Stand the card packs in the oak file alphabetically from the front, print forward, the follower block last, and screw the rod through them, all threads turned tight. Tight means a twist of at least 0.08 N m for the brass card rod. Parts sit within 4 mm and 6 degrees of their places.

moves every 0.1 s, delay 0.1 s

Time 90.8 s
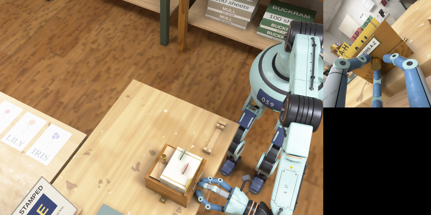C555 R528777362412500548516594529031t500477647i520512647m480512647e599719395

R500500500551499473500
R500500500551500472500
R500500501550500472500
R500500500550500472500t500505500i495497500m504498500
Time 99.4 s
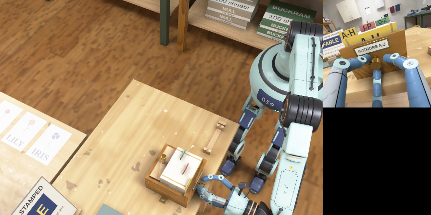C555 R528776362412500548539558571030t500477646i520511646m481511646e599720395

R500500500551499472500
R500500500551500472500t500504500i497498500m503498500
R500500500551500472500m504498500
R500500500548500474500i496498500
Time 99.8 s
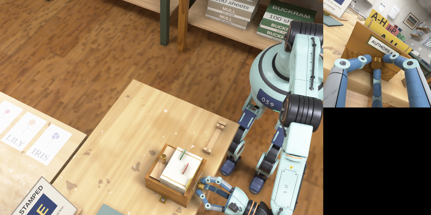C555 R528776362412500548548484587027t500479646i519511646m481511646e599719395

R500500500532500483500t500504500i496498500m504498500
R500500500511500493500t500499500m504498500
Ri501500500m504498500
R500500501500500500500m504497500
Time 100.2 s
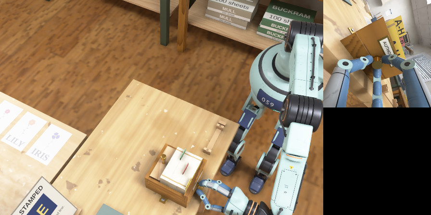C555 R528776362412501548540444573021t500481647i516510647m486508647e599719395

R500501500499500501500m504497500
R500500500491500505500i499500500m500499500
R500500500482500510500t500506498i492496497m507496496
R499500500478500512500t500512495i484491492m514492490
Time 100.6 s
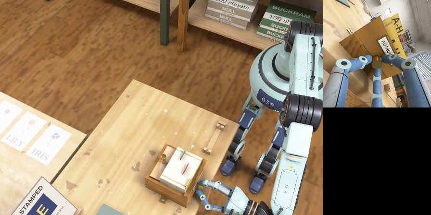C555 R528776362412500548544458580020t500480646i516509646m488507647e599719395

R499500500477500513500t500515493i482490490m518489488
R500500500477500513500t500510496i487493493m513492492
R500500500477500513500
R500499500478500512500
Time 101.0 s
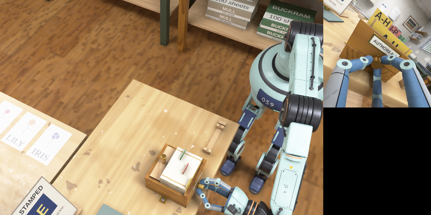C555 R528777362412500548548492587016t500481646i515508646m489507646e599719395

R500499500478500512500t500510495m513492492
R501499500477500513500
R501499500477500513500t500511495i487492493m514491491
R501499500477500512500t500512494i486492492m515491490
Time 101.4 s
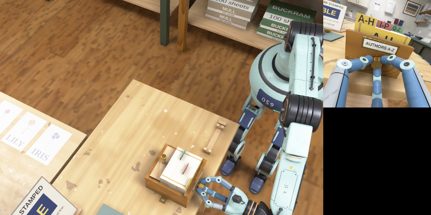C555 R528777362412500548545535582016t500481646i514508645m489507646e599719395

R501499500477501512500t500514494i484491491m517490489
R501499501477501513500t500515493i483490490m519489488
R501499501477500513500
R501499501477500513500
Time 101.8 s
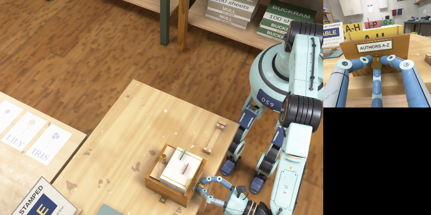C555 R528777361412500548535569563016t500482646i513508645m488506646e599719395

R501499501478501512500
R501499501478501512500
R502499502477500513500
R502499502477500513500
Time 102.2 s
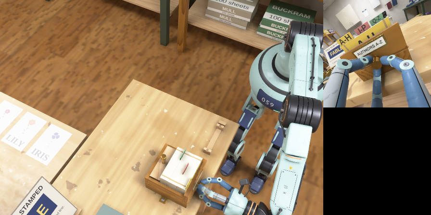C555 R528777361412500548522589539016t500482646i514508645m489507646e599720395

R502499502477501512500
R502499502477501513500
R502499502478501513500i483493490m518486487
R502499502483500509500
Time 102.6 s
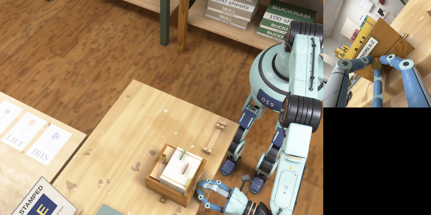C555 R527777361412500548503600506016t500482646i514506645m490509646e599720395

R502499502489500506500
R501499501500500500500i482494490m516484488
hold
hold
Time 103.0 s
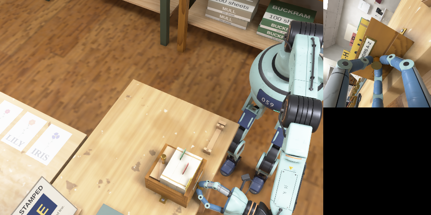C555 R527777361412500547498600496016t500482645i514507645m490509646e599720395

Ri481494490m515483488
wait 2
R501500501499500501500
R501500501497500502500
R501499501497501502500i481495489m515482487
hold
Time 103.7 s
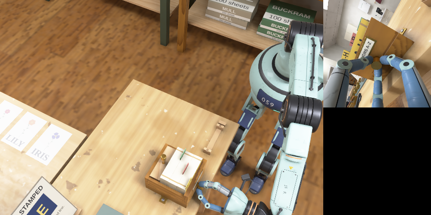C555 R527777361412499547496600494016t500482646i514507645m489509646e599720395

R501500501499500500500i481496490m514481488
hold
hold
R500500500
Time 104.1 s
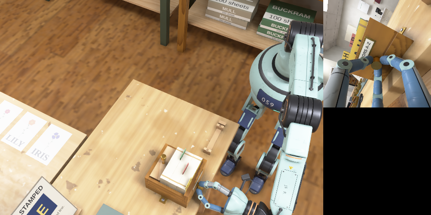C555 R527777361412500547496600492016t500482646i514508645m489509646e599720395

hold
Ri485492492m515481487
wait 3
Ri487492492
hold
hold
R500499501502500499500t500509496i492495496m509488493
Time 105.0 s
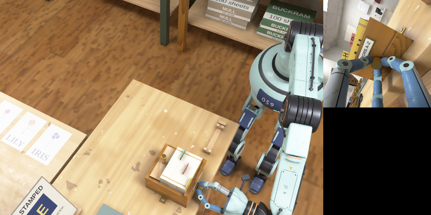C555 R527777361412500547496600493015t500482646i511510645m490508646e599720395

R501499501504500498500t500502499i499499499m502498499
R501499501503500498500t500498500i502501500m499501500
R502499500502500499500t500496500i503502500m497502500
R507499498t500493500i507503500m491504499
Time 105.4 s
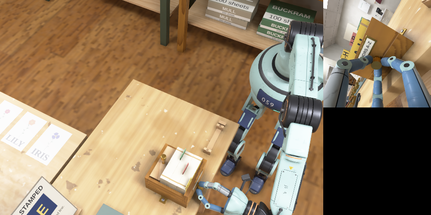C555 R528777361412500547498600497019t500480646i512512645m488510647e599720395

R512499494t500493500i509502501m489504499
R518496490t500497501
R523493487i505500502m495501501
R523488487i503499501m499500501
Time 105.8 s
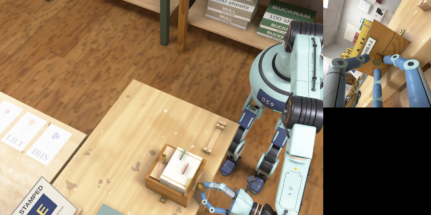C555 R533776359412500547498600498034t500474646i520514646m479513646e602720394

R521485489
R516487491
R511491494t500499500
R505495497
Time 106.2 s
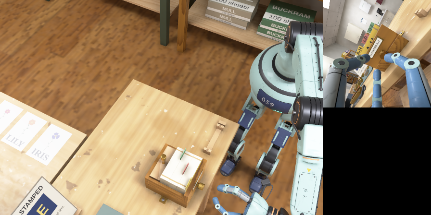C555 R542770354412500547499600498036t500475647i522513647m477513647e607719393

hold
hold
hold
hold
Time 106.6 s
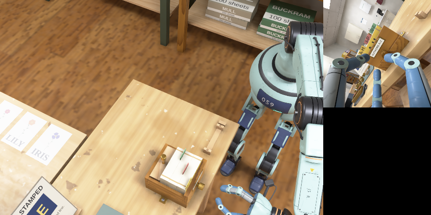C555 R543769353412500547498600498036t500474647i522513647m477513647e608718393

hold
hold
hold
hold
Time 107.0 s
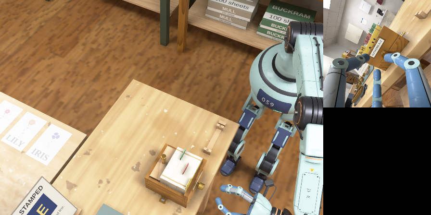C555 R543769353412500547498600498036t500474647i522513647m477513647e608718393

hold
hold
hold
hold
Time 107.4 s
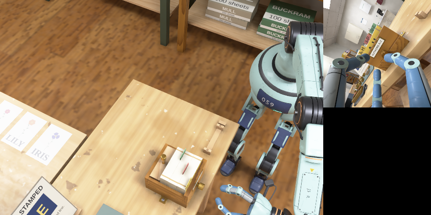C555 R543769353412500547498600498036t500474647i522513647m477513647e608718393

done
